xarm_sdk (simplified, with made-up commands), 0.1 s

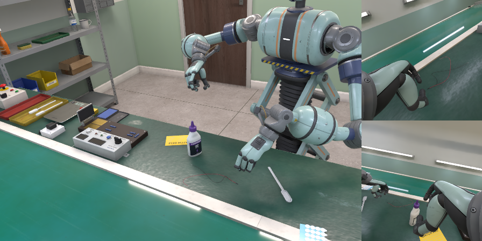R 495 -127 978, 14 48 -86, 94 21 27, 28, tips 16 17 107, 16 77 108, 6 44 75, -10 40 66. L 585 189 818, 1 -25 -97, -100 -9 1, 9, tips 18 -30 106, 18 -64 108, 6 -43 74, -10 -40 66. Camera 1205 736 1488, -49 -72 -50, -79 61 -10
right.set_servo_cartesian([494.8, -126.7, 977.5, 162.5, -25.0, 110.2])
right.set_gripper_position(249)
right.move_thumb(16.3, 17.1, 106.8)
right.move_index(16.0, 76.8, 107.8)
right.move_middle(6.5, 43.7, 74.6)
right.move_ring(-9.8, 40.2, 66.2)
left.set_servo_cartesian([585.5, 188.8, 818.4, 179.5, -14.7, -85.0])
left.set_gripper_position(81)
left.move_thumb(17.5, -29.7, 106.3)
left.move_index(18.0, -64.2, 107.7)
left.move_middle(6.2, -43.4, 74.2)
left.move_ring(-10.1, -40.3, 66.1)

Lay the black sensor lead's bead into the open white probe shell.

right.set_servo_cartesian([494.8, -126.6, 977.5, 162.5, -25.0, 110.2])
right.set_gripper_position(253)
right.move_thumb(16.4, 17.0, 106.8)
right.move_index(16.5, 76.9, 107.7)
right.move_middle(6.5, 43.7, 74.7)
right.move_ring(-9.9, 40.1, 65.8)
left.set_servo_cartesian([586.3, 188.3, 815.4, 179.5, -14.7, -85.0])
left.set_gripper_position(83)
left.move_thumb(17.5, -29.6, 106.3)
left.move_index(17.6, -65.2, 107.5)
left.move_middle(6.2, -43.3, 74.8)
left.move_ring(-10.1, -40.2, 65.4)
